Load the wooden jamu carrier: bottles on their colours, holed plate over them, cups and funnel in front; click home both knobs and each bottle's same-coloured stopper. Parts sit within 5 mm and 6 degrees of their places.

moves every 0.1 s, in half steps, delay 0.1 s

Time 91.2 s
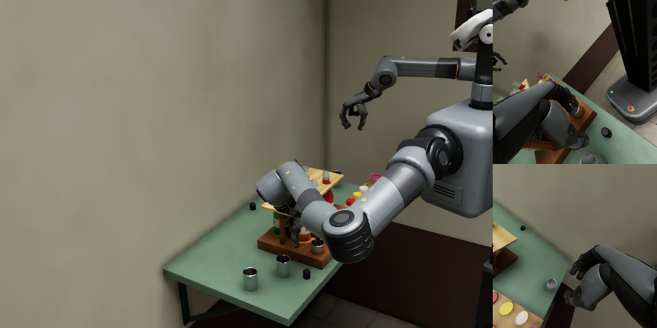C525 R591676705500600499417500556032t517523623i526571625m506571624r487540566e699626680 L533713579500600501417501444056t517490624i527417624m506417625r487460566e547654488

L421530491497522500500
L444534501498516501500
L468528502498508501500
L487516500498504501500
L497506500
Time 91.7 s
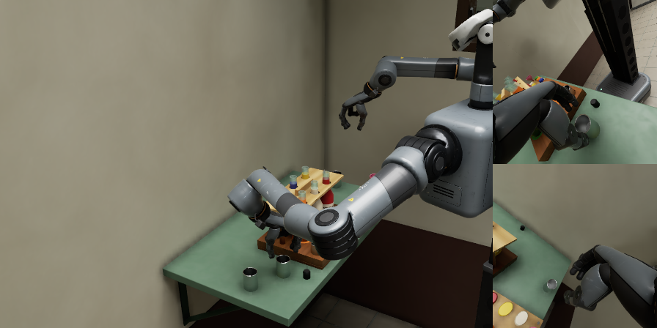C525 R590677706500600499417500556032t517523623i526571625m506571624r487540566e699626680 L517720577501600500410501457056t517490624i527417624m506417625r487460566e541658497

L500504500
hold
R500500500
hold
hold
L501508502
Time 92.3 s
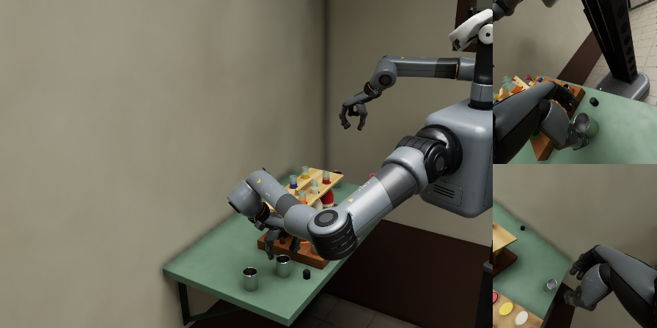C525 R590676705500600499417500556032t517523623i526571625m506571624r487540566e699626680 L517721578500600500409500458056t517490624i527417624m506417625r487460566e541658498

L501518502t500495500i500502500m500502500
L501530502t500498500i500501500m500501500
L500536500t500495500i500503500m500503500
L500530500t500501500i500501500m500501500
L500518500i500500501
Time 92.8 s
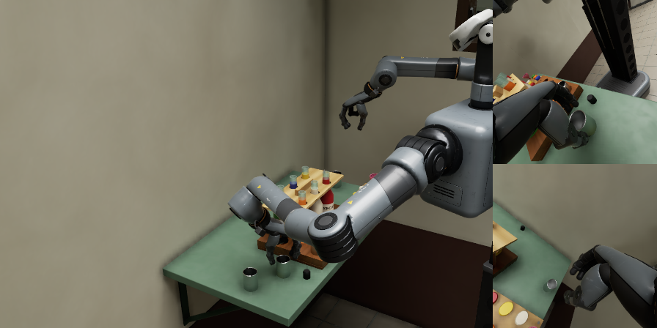C525 R590676705500600499417500556032t517523623i526571625m506571624r487540566e699626680 L518727578500600500409500458052t517487624i527419624m506418625r487460566e541661499

L502510499i500499500m500499500
hold
hold
hold
Lt500494500i499506500m500506500
Lt500489500i499511500m500512500
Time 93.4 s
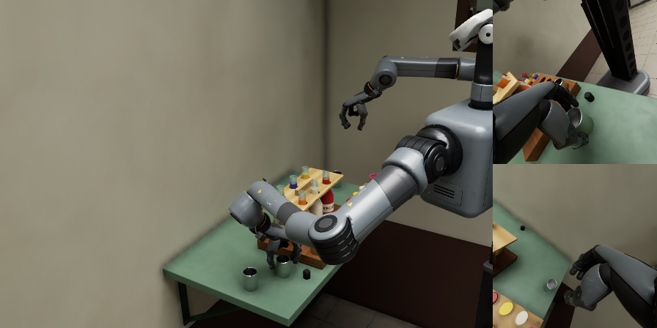C525 R590676705500600499417500556032t517523623i526571625m506571624r487540566e699626680 L518729578500600500409500458053t517488624i527419625m506418625r487460566e542662500

Lt500497500i500502500m500502500
Lt500492499i500503500m500503499r500500498
Lt500501500i500504500m500501500r500500501
Lt500498500i500503500m500503500r500500501
Lt500494499i500503499m500505499r500500499
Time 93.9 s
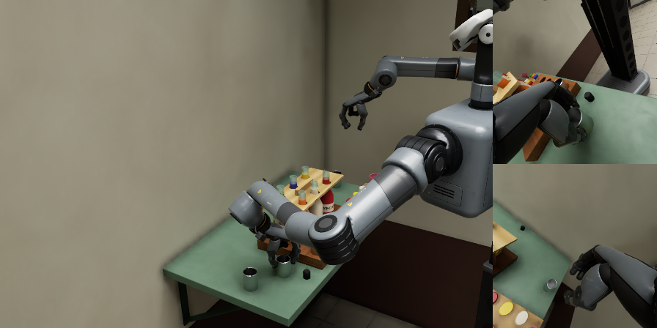C525 R590676705500600499417500556032t517523623i526571625m506571624r487540566e699626680 L518729578500600500409500458038t517480623i526426625m506425624r487460566e541662499

Lt501487497i500503499m500506498r500500497
L500494500i500504499
L500482500t501487497i500506499m500507498r500500497
L500474500t501488498r500500497
L500474500
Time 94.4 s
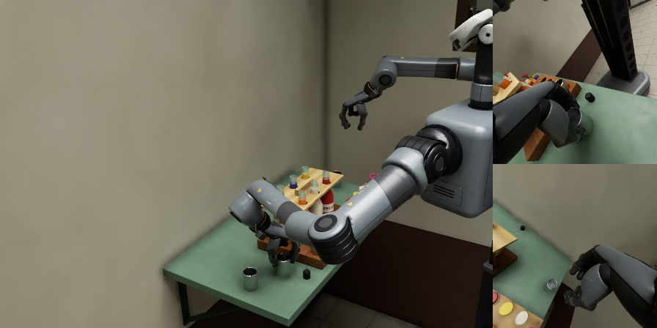C525 R590676705500600499417500556032t517523623i526571625m506571624r487540566e699626680 L518728578500600500409500458035t517478623i526427624m506427624r487460563e541662499

L500480500r500500497
hold
L500498500
Lr500499498
hold
L501494502
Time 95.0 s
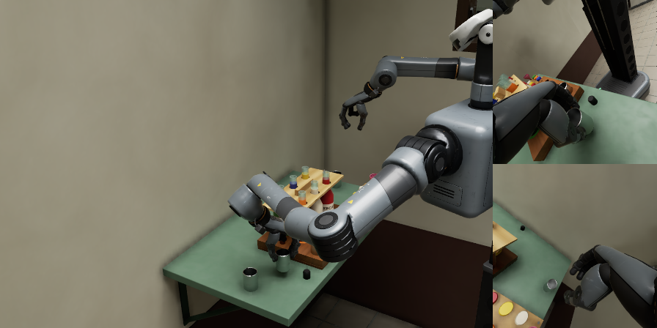C525 R590676705500600499417500556032t517523623i526571625m506571624r487540566e699626680 L518724578500600500409500458035t517479623i526427624m506427624r487460559e541660499

L502484503r500499498e496486498
L507466505500498500500
L511444507
L516424510500496500500
L520408515500492500500
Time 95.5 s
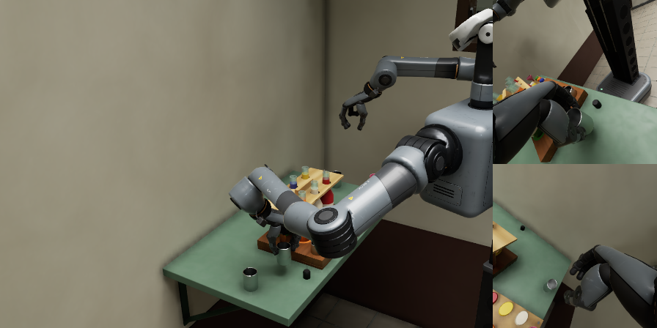C525 R590676705500600499417500556032t517523623i526571625m506571624r487540566e699626680 L519717579500600500410500457035t517479623i526427624m506427624r487458557e540656497

L527402522502490499500
L534404527502488499500
L540418532499488498500
L546436535499490498500e491478505
L553458542502490499500e491480507
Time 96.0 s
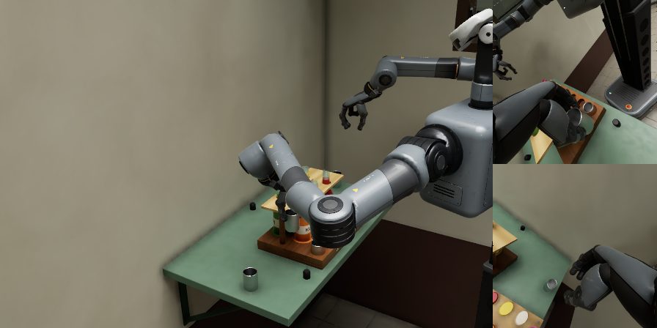C525 R590676705500600499417500556032t517523623i526571625m506571624r487540566e699626680 L528691586500600500415500448035t517479623i526427624m506427624r487458556e539647496

L560482547502488499500
L566496558500488500500
L569504571500486500500
L566508578503486500500
L561516577504486499500
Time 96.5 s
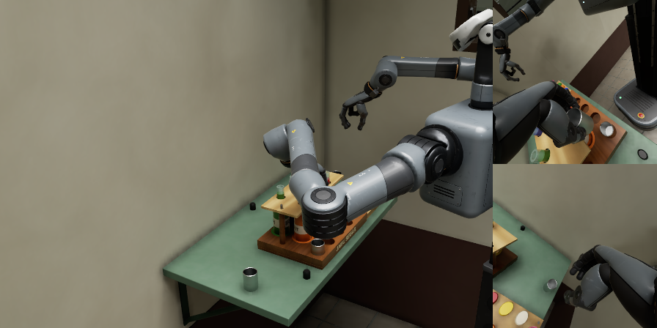C525 R590676705500600500417500556032t517523623i526571625m506571624r487540566e699626680 L543687599500600500420500440035t517479623i526427624m506427624r487458556e535646500

L555528569503488500500
L550546560502488499500
L546564548502488499500
L541580536503490500500
L535584526503490500500
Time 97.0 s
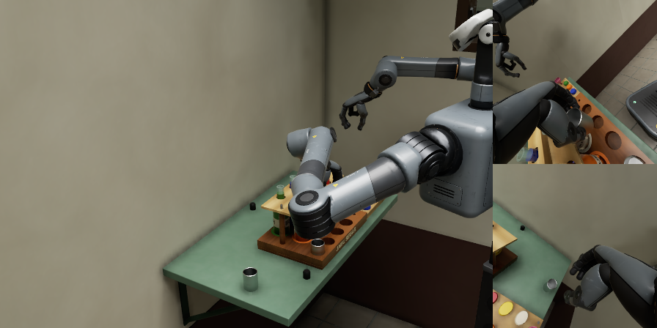C525 R590676705500600499417500556032t517523623i526571625m506571624r487540566e699626680 L557697616501600500428501431035t517479623i526427624m506427624r487458556e531655513

L527582515503492500500
L518570506503494500500
L510552503
L506532501
L503514500
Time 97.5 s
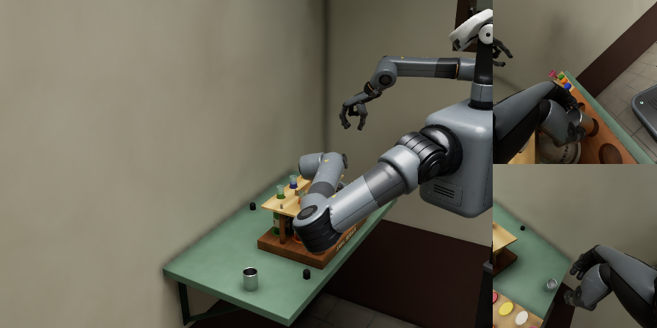C525 R590676705500600499417500556032t517523623i526571625m506571624r487540566e699626680 L564716620501600501432502426035t517479623i526427624m506427624r487458556e535665515

L500504500
L499502498
hold
hold
L500500500
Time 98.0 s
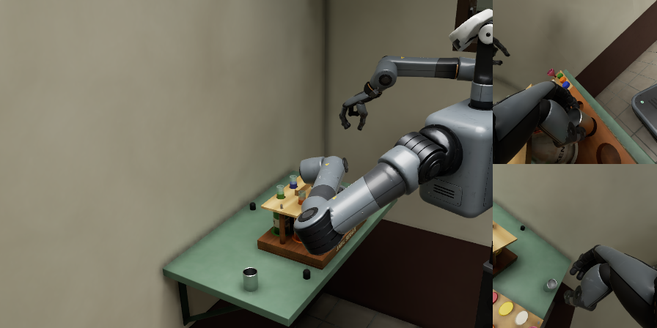C525 R590676705500600499417500556032t517523623i526571625m506571624r487540566e699626680 L564718620501600502432502426035t517479623i526427624m506427624r487458556e535666515

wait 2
L503506500498498501500
L503514500
L501518502498500501500
L500520500
L500518500
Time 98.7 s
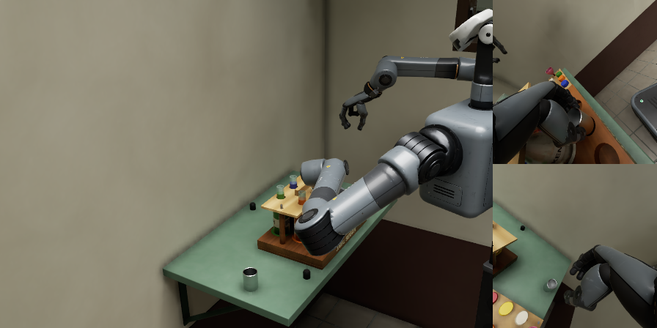C525 R590676705500600499417500556032t517523623i526571625m506571624r487540566e699626680 L564720620500600501433500426035t517479623i526427624m506427624r487458556e535667516

L502514499
L502508499
hold
L500500500
hold
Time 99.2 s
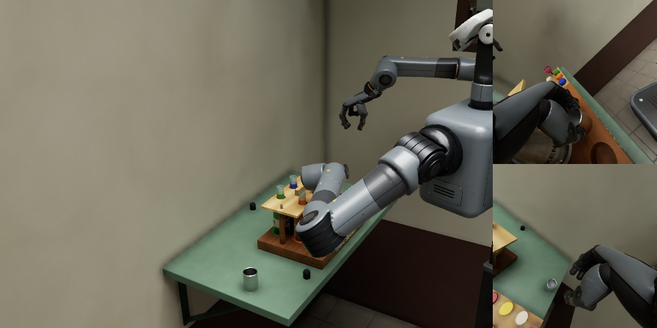C525 R590676705500600499417500556032t517523623i526571625m506571624r487540566e699626680 L564724620500600501433500426035t517479623i526427624m506427624r487458556e536669516

L500500500
L500506500
L500514500
L500516500
L500514500
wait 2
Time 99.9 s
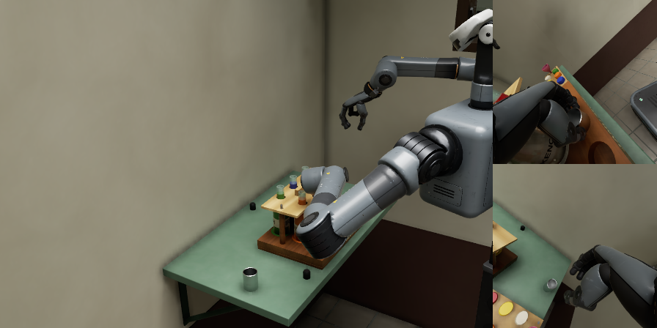C525 R590676705500600499417500556032t517523623i526571625m506571624r487540566e699626680 L564727620500600501433500426035t517479623i526427624m506427624r487458556e537670516

L499502498
hold
R500502500t500496500i500503500m500504500 Lt500491499i500504500m500505499r500499500
R497510502500502500500t500491500i501509500m500509500 Lt500497500i500501500m500502500r500499500
R491522505t500488500i501511500m500511500 L500504500t500501500i500499500m500499500r500501500
R483544511500504500500 Lt500501500i500499500m500499500r500501500
R476566519500506500500 L500502500t500502500i500498500m500498500
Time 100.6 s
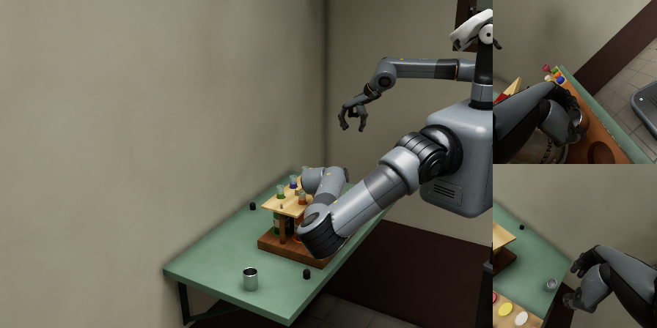C525 R590679706500600499418500557047t517515623i526579625m506579624r487540566e698627681 L564727620500600501433500426037t517480624i526427624m506426625r486457556e537670516

R472586522500508500500 Lt500502500i500497500m500498500
R469598525500508500500i500501500 L500496500t500506500i501495500m500495500r500500502
R467602523500510500500 L500488500r500501505
R470600521500510500500 L501474502i500497500r500500506
R474590518501508502500 L507452505r500501506
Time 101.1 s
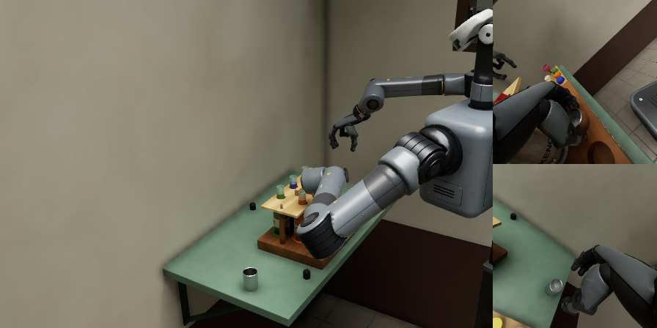C525 R582701712500600499422501563056t517510623i527583625m506582624r487540566e688637682 L564726620500600501433500426047t517485623i526422624m506421625r487459558e537670516

R478578517501506502500 L511430511r500501505
R486560511501504502500 L512416516r500501504
R492542506503504500500 L508408517
R497522502 L494410512
R498508501500500500500 L479414506
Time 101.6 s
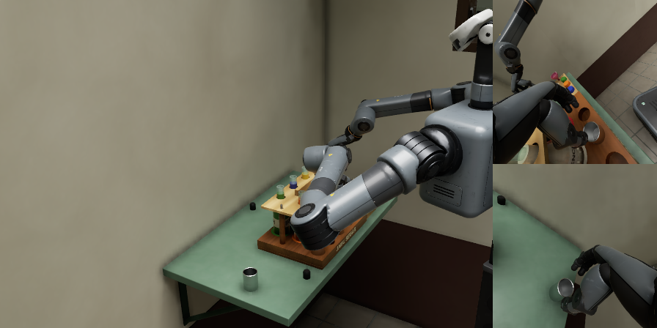C525 R577721715500600499426501567056t517510623i527583625m506582624r487540566e678647681 L566705624499600501433500426049t517486623i527421624m506420625r487460566e532663520

L461424503500496500500
R500500500 L447432501500490500500
L431444496500482500500
L417452489500476500500
L406462485499468498500
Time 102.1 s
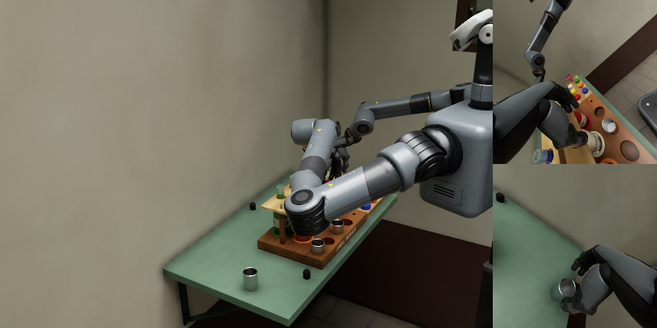C525 R577721715500600499426501567056t517510623i527583625m506582624r487540566e678647681 L552687624499600501440500420049t517486623i527421624m506420625r487460566e529654517

L400470482499464498500
L401478474500464500500
L407482466500464500500
L416486454500464500500
L424488443498462501500
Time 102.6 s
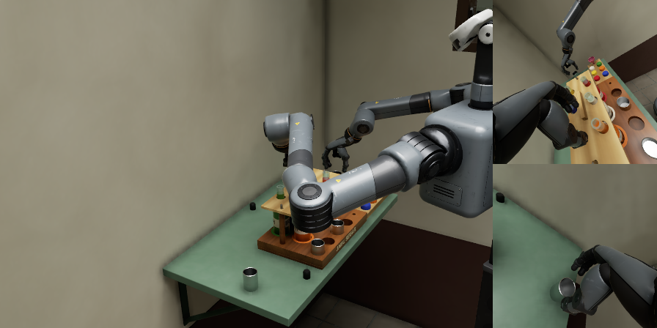C525 R577721715500600499426501567056t517510623i527583625m506582624r487540566e678647681 L529680618500600501466501406049t517486623i527421624m506420625r487460566e531647509

L431490432498462501500
L437490427498462501500
L444492422500462500500
L446492418500464500500
L448492411498464501500
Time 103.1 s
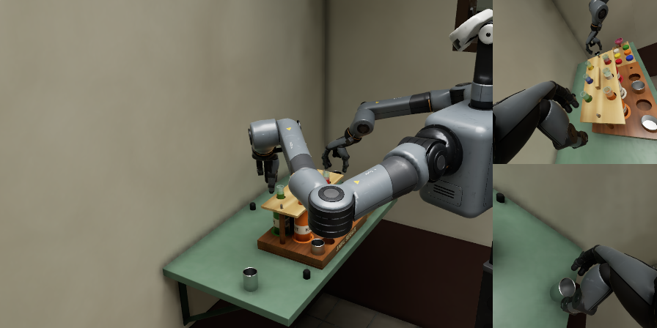C525 R577721715500600499426501567056t517510623i527583625m506582624r487540566e678647681 L510677600500600501501501400049t517486623i527421624m506420625r487460566e540643493

L450494407498462501500
L453494405497464500500
L457494407497470500500
L464496422497476500500
L472498438498482501500
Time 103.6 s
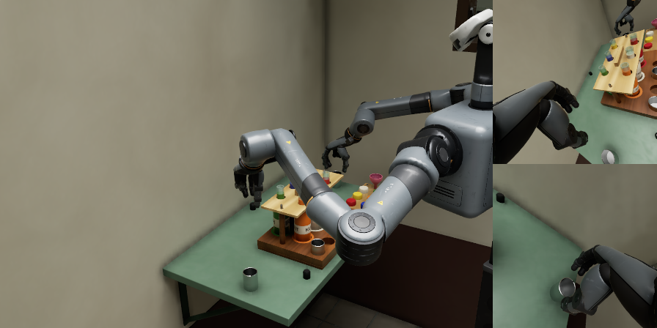C525 R577721715500600499426501567056t517510623i527583625m506582624r487540566e678647681 L497675575500600501533501406049t517486623i527421624m506420625r487460566e553652482

L481498459500488500500
L487500474
L496500488
L500500497498498501500
hold
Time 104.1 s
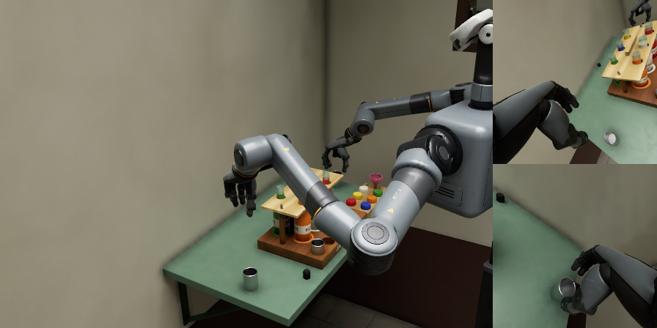C525 R577721715500600499426501567056t517510623i527583625m506582624r487540566e678647681 L492675565500600501542500409049t517486623i527421624m506420625r487460566e558655479

hold
R502508499t500501500
R502518499t500506500i500498500m500498500
R502532499t500502500m500499500
R501538502i500499500
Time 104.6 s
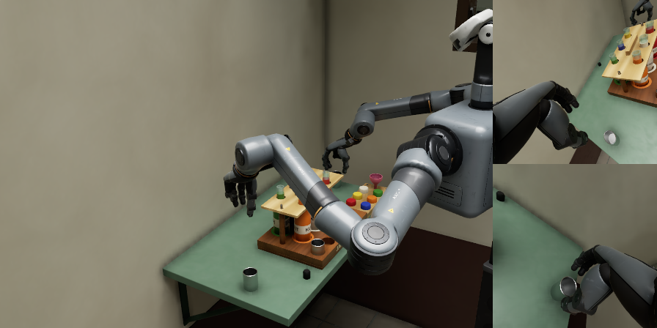C525 R577723715500600499426501567055t517511623i527583625m506582624r487540566e678648681 L492675565500600500543500410049t517486623i527421624m506420625r487460566e558655479

R501534502
R500520500
R500508500
R500502500
hold
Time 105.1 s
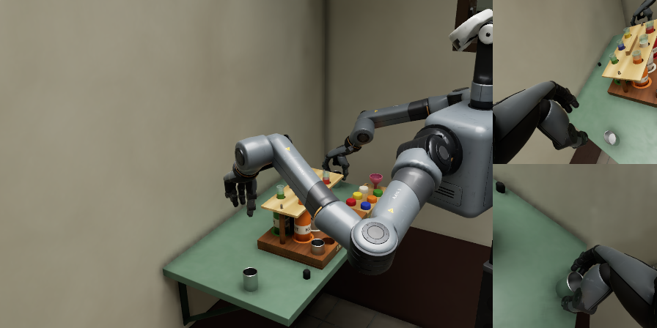C525 R577730715500600499426501567052t517512623i527581625m506581624r487540566e677651680 L492675565500600500543500409049t517486623i527421624m506420625r487460566e558655479

hold
Rt500503500i500497500m500498500
Rt500508500i499492500m500492500
Ri499492500
Rt500504500i500498500m500499500
Rt500499500i500498500m500499500
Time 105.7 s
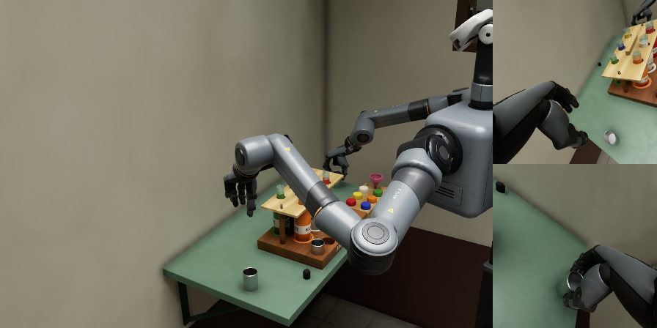C525 R577730715500600499426501567039t517519623i526574625m506575624r487540566e677651680 L492675565500600500543500409049t517486623i527421624m506420625r487460566e558655479

Rt500502500i500495500m500496500
Rt500503500m500496500
Ri500499500m500496500
Ri500498500m500500499
Rt501508499i500496499m500498499r500500498
Rt501511499i499493499m500496499r500500497
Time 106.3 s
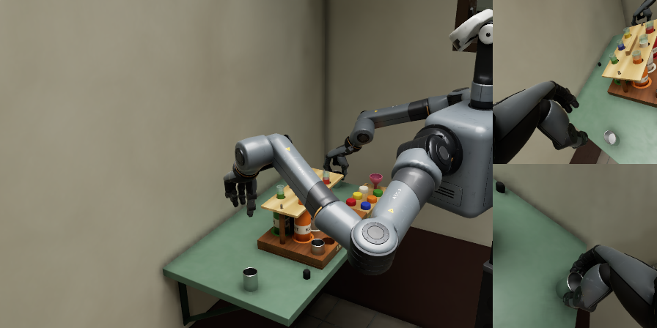C525 R577730715500600499426501567037t517519623i526573625m506572624r487540566e677651680 L492675565500600500543500409049t517486623i527421624m506420625r487460566e558655479

Rt501510498
R500498500t501511498i499493498m500495499r500500497
R500488500t501512498i499492498m500494499r500500497
R500478500
R500472500m500495499r500500497
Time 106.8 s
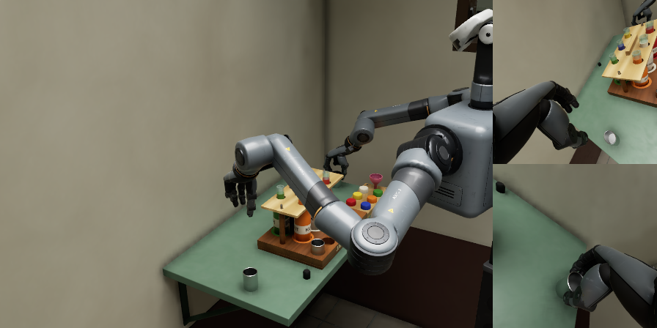C525 R577729715500600499426501567035t517520623i526572625m506572624r487540562e677651680 L492675565500600500543500409049t517486623i527421624m506420625r487460566e558655479

R502476499
R502486499
Rr500501498
hold
hold
R502490496r500501499
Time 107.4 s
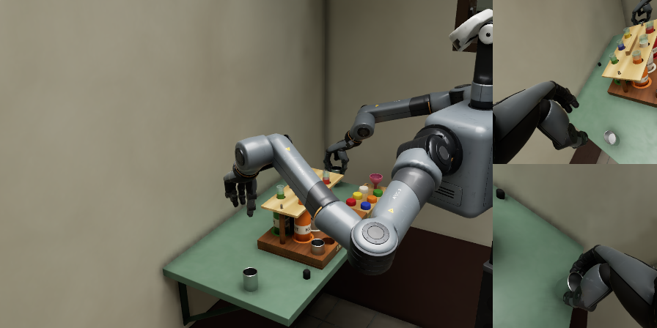C525 R577724715500600499426501567035t517520623i526571625m506571624r487541558e678648681 L492675565500600500543500409049t517486623i527421624m506420625r487460566e558655479

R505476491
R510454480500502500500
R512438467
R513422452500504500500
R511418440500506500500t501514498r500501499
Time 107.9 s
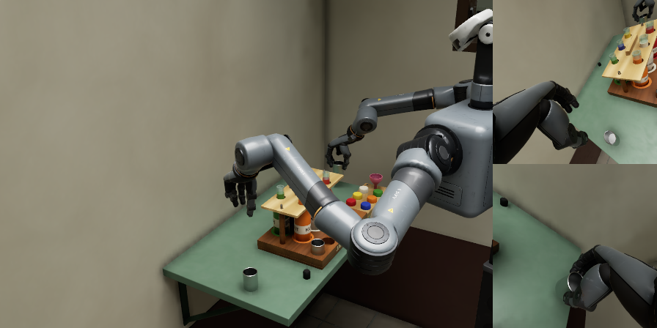C525 R579716711500600499426501567035t517520623i526571625m506571624r487542557e682644682 L492675565500600500543500409049t517486623i527421624m506420625r487460566e558655479

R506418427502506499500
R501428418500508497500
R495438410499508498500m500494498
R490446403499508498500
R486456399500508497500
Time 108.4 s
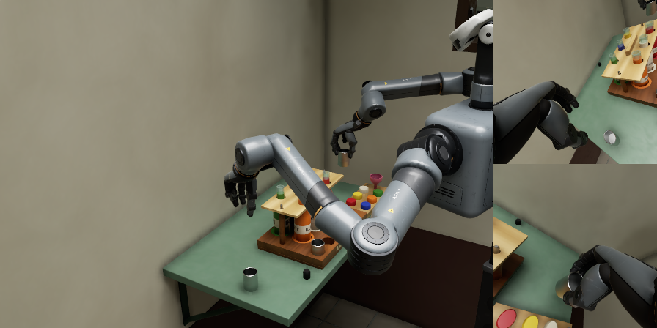C525 R580696691500600500431500572034t517521624i526571625m506571624r486543556e686634683 L492675565500600500543500409049t517486623i527421624m506420625r487460566e558655479

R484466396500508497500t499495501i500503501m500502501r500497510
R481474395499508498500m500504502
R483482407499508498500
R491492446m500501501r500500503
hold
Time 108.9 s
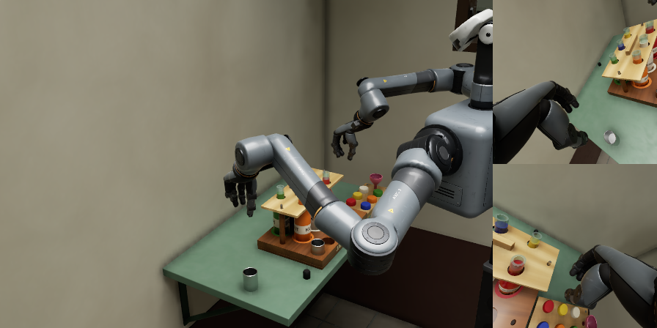C525 R576687665501600500436501577027t516525623i526569624m506569624r487540566e674631682 L492675565500600500543500409049t517486623i527421624m506420625r487460566e558655479

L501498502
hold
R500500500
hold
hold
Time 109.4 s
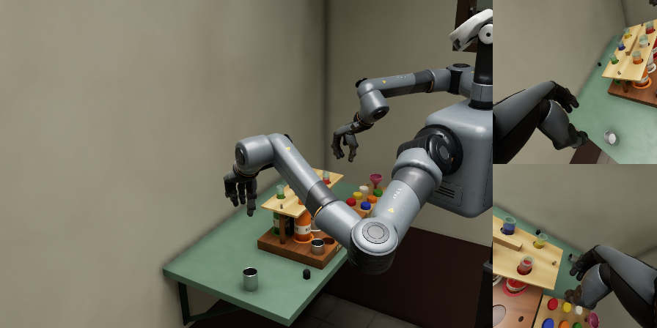C525 R576687663502600499437502577028t516524624i526569624m506569625r487540566e672631682 L492675565500600500543500409049t517486623i527421624m506420625r487460566e558655479

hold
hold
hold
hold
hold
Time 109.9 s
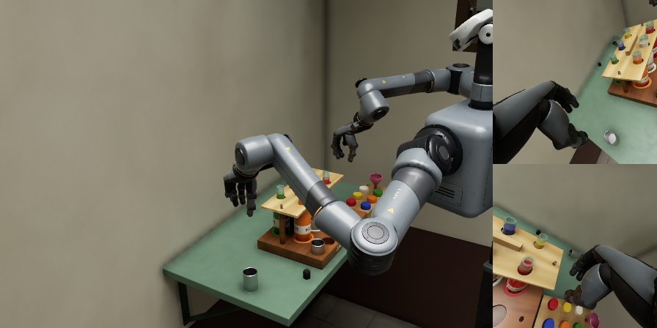C525 R576687663502600499437502577028t516524624i526569624m506569625r487540566e672631682 L492675565500600500543500409049t517486623i527421624m506420625r487460566e558655479

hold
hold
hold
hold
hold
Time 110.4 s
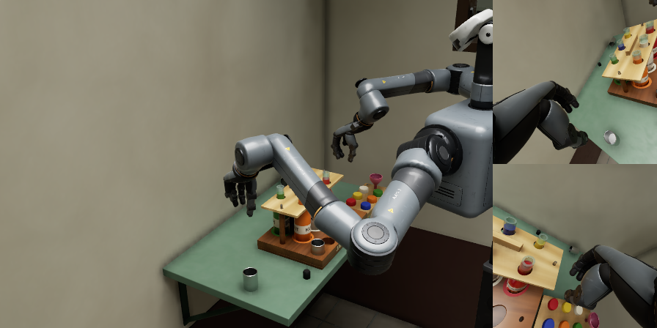C525 R576687663502600500437502577028t516524624i526569624m506569625r487540566e672631682 L492675565500600500543500409049t517486623i527421624m506420625r487460566e558655479

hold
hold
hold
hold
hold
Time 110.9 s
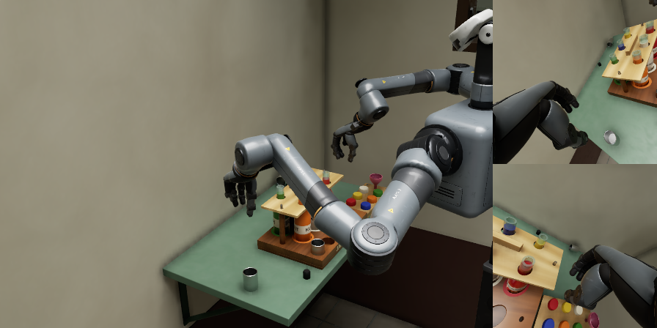C525 R576687663502600500437502577028t516524624i526569624m506569625r487540566e672631682 L492675565500600500543500409049t517486623i527421624m506420625r487460566e558655479

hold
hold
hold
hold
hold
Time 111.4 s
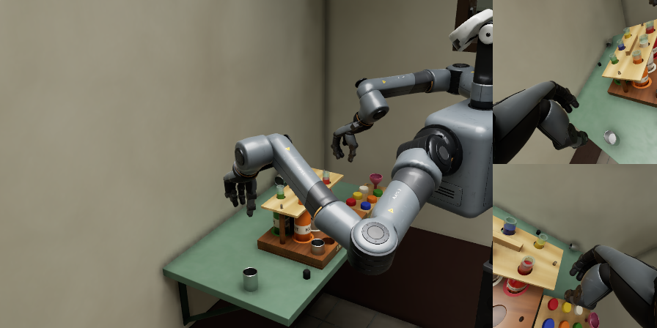C525 R576687663502600500437502577028t516524624i526569624m506569625r487540566e672631682 L492675565500600500543500409049t517486623i527421624m506420625r487460566e558655479

R499496506t501499500i500502500m500501500
R497496515t501493500i501507500m500507500
R492506535t500488500i501512500m500512500
R487520554500502500500t500488500i501512500m500512500
R481530573500504500500
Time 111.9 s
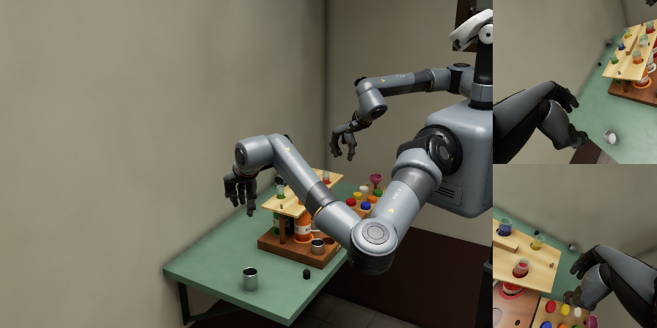C525 R575687666502600500437502577040t517519624i526575625m506576625r487540566e673631682 L492675565500600500543500409049t517486623i527421624m506420625r487460566e558655479

R477534587501504502500
R475538594500504503500
R476540595500506503500
R476540595
R476540595501506502500
